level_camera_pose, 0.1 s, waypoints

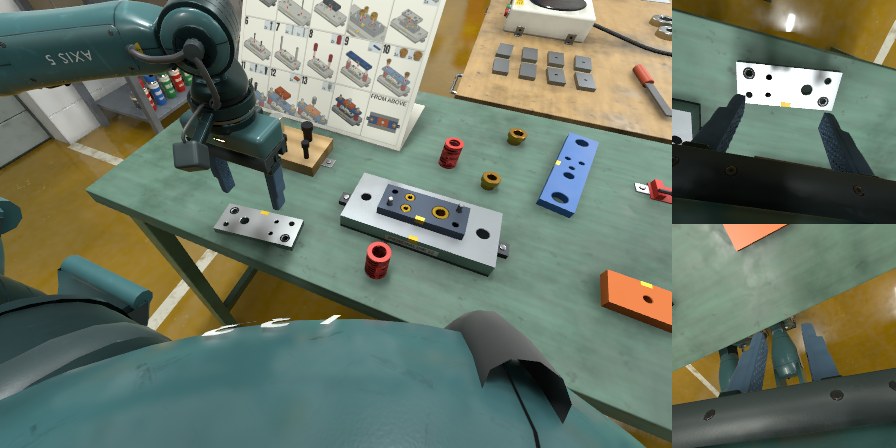R 358 263 72, 0 100 0, 79 0 -61, 36. L -122 319 309, 0 100 1, -92 0 39, 76. Base. Head 24 52. Camera 408, 0 79 61, 100 0 0
R589566268500600500579500439036 L470580327500600501408500539076 B500500500 E500500

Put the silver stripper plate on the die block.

R589566268500600501579500439036 L469582327500600500400500499076 E500498
